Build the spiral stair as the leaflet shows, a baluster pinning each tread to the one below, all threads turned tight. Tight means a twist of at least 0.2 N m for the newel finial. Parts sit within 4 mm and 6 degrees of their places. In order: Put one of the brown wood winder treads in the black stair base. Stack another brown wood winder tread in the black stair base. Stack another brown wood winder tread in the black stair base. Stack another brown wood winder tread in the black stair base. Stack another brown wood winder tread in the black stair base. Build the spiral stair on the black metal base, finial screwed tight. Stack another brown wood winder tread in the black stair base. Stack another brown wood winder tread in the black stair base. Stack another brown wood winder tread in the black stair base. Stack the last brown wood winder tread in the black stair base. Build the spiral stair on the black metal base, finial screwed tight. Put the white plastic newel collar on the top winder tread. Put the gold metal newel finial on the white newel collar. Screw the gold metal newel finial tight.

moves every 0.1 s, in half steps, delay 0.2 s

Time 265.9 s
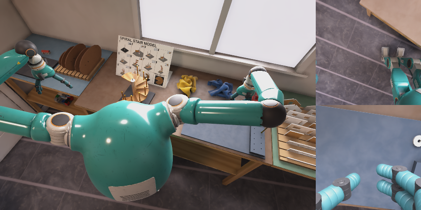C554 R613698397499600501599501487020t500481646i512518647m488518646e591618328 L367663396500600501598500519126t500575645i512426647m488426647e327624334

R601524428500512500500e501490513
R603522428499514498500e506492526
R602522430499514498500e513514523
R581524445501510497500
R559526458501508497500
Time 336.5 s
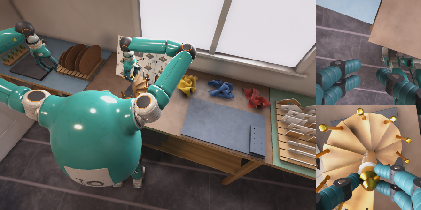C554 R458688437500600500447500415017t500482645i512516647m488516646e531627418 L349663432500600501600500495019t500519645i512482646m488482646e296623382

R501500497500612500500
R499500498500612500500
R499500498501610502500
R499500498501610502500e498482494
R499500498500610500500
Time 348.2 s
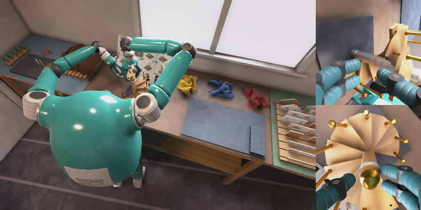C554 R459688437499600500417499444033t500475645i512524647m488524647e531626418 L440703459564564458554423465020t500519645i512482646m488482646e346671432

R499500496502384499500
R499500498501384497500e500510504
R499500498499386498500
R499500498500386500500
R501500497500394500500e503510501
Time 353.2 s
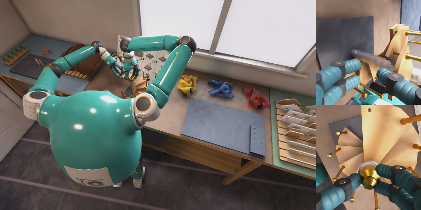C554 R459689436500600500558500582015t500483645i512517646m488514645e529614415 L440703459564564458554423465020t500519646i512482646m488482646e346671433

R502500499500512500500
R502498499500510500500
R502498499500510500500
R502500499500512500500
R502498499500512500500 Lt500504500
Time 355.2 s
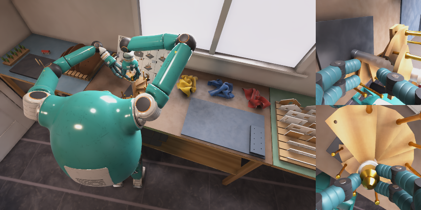C554 R458689436500600500594500535015t500483645i512517646m488514645e528612414 L440703459564564458554423465019t500519646i512482646m488482646e346671433

R500498500500524500500
R500498500500530500500
R500498500500528500500i500480491m500486494 Lt500504500
R500498500500516500500
hold
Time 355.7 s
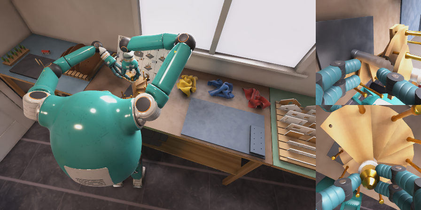C554 R458689436500600500598500522015t500483645i512517646m488514645e527611414 L440703459564564458554423465019t500519646i512482646m488482646e346671433

hold
Rt500517493i500485494m500490496 Lt500503501
R500496500t500506498i500495498m500496499
R500494500t500499500i500501500m500501500
R500494500t500498500i500502500m500502500
R500496500501502502500t500497500i500503500m500503500
Rt500497500i500503500m500503500
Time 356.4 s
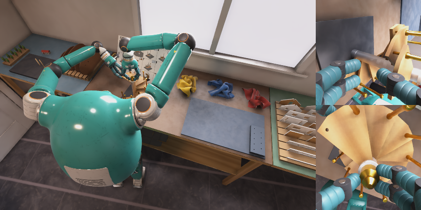C554 R458689436500600500599500515018t500482645i512518646m488515645e527611414 L440703459564564458554423465019t500519645i512482646m488482646e346671433

Rt500494500i500506500m500508500
Rt500494500m500508501 Lt500504502
hold
R501496497 L500498500
R501474497 L490498513
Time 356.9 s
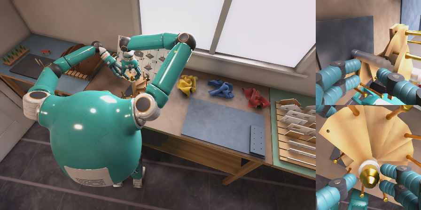C554 R458688436499600500599501514032t500475645i512524646m488523646e528611414 L440703459564564458554423465019t500519645i512482646m488482646e346671433

R502448499e500474483 L477494530
R501422497e499462475 L467486543t500499499
R501408491 L465476548t500497499
R507418474 L463472549
R515436456 L465466548
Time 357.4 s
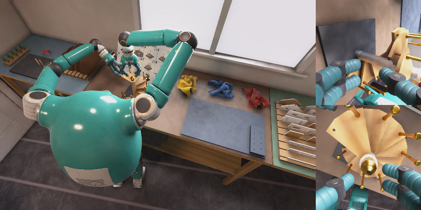C554 R458678436499600500599500514036t500473645i512526646m488525646e528606410 L436702465564564458554423465022t500522647i512482646m488482646e347669433

R518452448 L471468541
R516466453 L477474530
R510482470 L488486518
hold
hold
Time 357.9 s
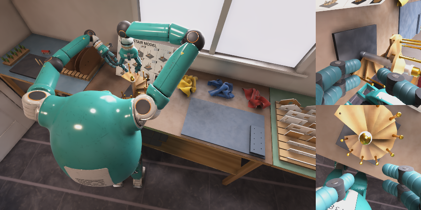C554 R462661425499600501599500514036t500473645i512526646m488525646e533599401 L427694476564564458554423465020t500520646i512482646m488482646e351662436

hold
hold
hold
hold
R500500500
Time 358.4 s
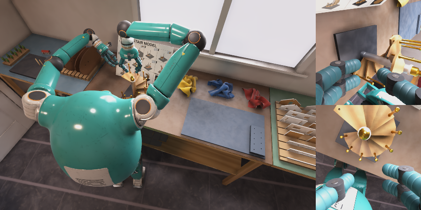C554 R462661424500600500599500514036t500473645i512526646m488525646e534599400 L427693477564564458554423465020t500520646i512482646m488482646e352661436

hold
hold
hold
hold
hold
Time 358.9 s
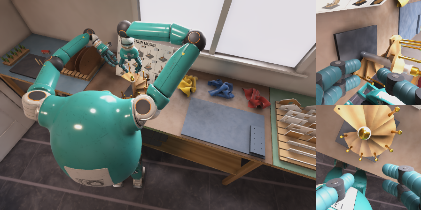C554 R462661424500600500599500514036t500473645i512526646m488525646e534599400 L427693477564564458554423465020t500520646i512482646m488482646e352661436

done
